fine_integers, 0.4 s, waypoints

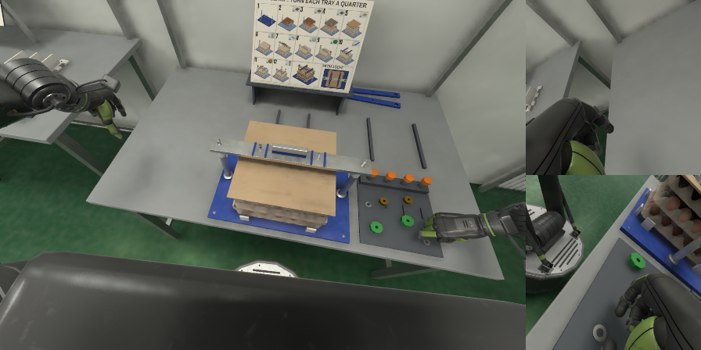R 299 -505 746, -1 1 -100, 6 100 1, 16, tips 17 25 106, 17 68 107, 6 43 74, -10 40 66, -21 39 60. L 462 443 993, 0 0 -100, -94 -33 0, 47, tips 15 -4 124, 15 -89 125, 6 -44 74, -10 -40 66, -21 -39 60. Base. Camera 89 6 1413, 50 5 -86, 10 -99 0
29856,-50504,74565,-1007,-31319,-187,1562,1707,2524,10644,1710,6837,10738,624,4334,7442,-979,4049,6575,-2125,3941,5975,46234,44322,99266,-25634,18123,11,4746,1521,-388,12402,1516,-8916,12549,619,-4353,7424,-969,-4026,6606,-2135,-3883,5989,0,0,0

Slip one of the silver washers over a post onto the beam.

29706,-50431,71698,-1292,-31416,-238,1516,1707,2571,10677,1688,6844,10740,624,4344,7393,-981,4050,6577,-2098,3945,5987,46179,44386,99261,-25635,18127,3,4774,1521,-415,12403,1514,-8898,12550,621,-4370,7368,-969,-4025,6618,-2116,-3884,5995,-22,-3,1
